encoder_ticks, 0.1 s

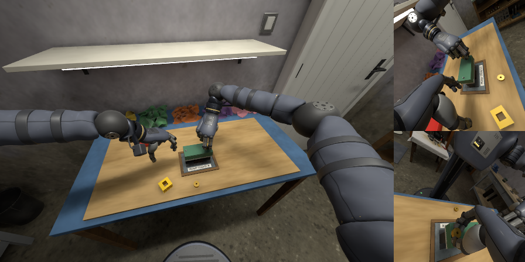R joints 91 19 -97 67 129 -96 -109, 510 -69 121, 0 1 -100, -91 40 1, 17, tips 15 30 125, 24 62 126, 6 61 125, -10 43 56, -22 42 51. L joints 115 53 -119 126 79 -40 30, 451 115 144, -1 0 -100, -65 76 0, 71, tips 15 -4 125, 24 -89 126, 6 -89 125, -10 -40 66, -21 -39 60. Torso joints 641. Base. Head -2 43. Camera 134 -3 557, 73 -2 -69, -3 -100 0
3088,2266,940,2810,3521,957,810,17,15,30,125,24,62,126,6,61,125,-10,43,56,-22,42,51,3352,2646,694,3485,2948,1590,2385,71,15,-4,125,24,-89,126,6,-89,125,-10,-40,66,-21,-39,60,641,0,0,2048,2026,2540

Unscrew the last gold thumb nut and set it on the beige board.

3090,2224,935,2778,3488,881,695,2,17,53,117,22,49,122,5,53,121,-11,43,56,-21,41,52,3353,2645,695,3486,2947,1589,2388,70,15,-4,125,24,-89,126,6,-90,125,-10,-40,66,-22,-40,59,641,0,0,2048,2026,2540
